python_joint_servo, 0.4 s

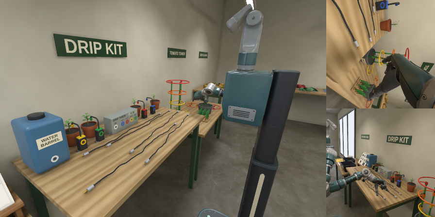R joints -26 51 34 117 22 -64 -16, 413 -561 133, 7 -71 -70, 99 11 -1, 72, tips 15 -12 123, 15 105 124, 6 44 74, -10 40 67, -21 39 59. Torso joints 743. Base. Camera 4 790 513, 48 -82 -31, -86 -51 2
arm.servo_j([-0.449, 0.894, 0.590, 2.046, 0.392, -1.112, -0.285])
arm.gripper.move(0.072)
arm.move_thumb(0.015, -0.012, 0.123)
arm.move_index(0.015, 0.105, 0.124)
arm.move_middle(0.006, 0.044, 0.074)
arm.move_ring(-0.010, 0.040, 0.067)
arm.move_little(-0.021, 0.039, 0.059)
torso.move(0.743)
base.move(0.000, 0.000, 0.000)

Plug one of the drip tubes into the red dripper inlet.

arm.servo_j([-0.455, 0.891, 0.599, 2.042, 0.398, -1.105, -0.291])
arm.move_index(0.015, 0.106, 0.124)
base.move(0.077, 0.053, -0.001)
